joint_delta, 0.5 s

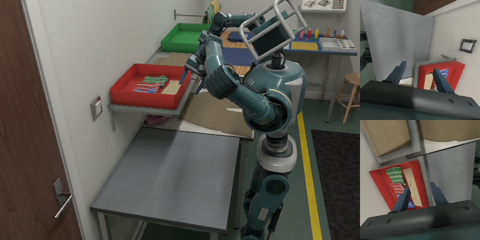R joints 152 59 -113 122 -71 88 149, 385 -239 514, 44 0 -90, -90 0 -44, 50. L joints 143 41 -100 122 -68 87 161, 367 128 516, 44 0 -90, 89 -13 44, 69. Torso joints 506. Base. Camera 87 1351 1095, 22 -83 -51, -97 -24 -3

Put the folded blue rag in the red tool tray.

done
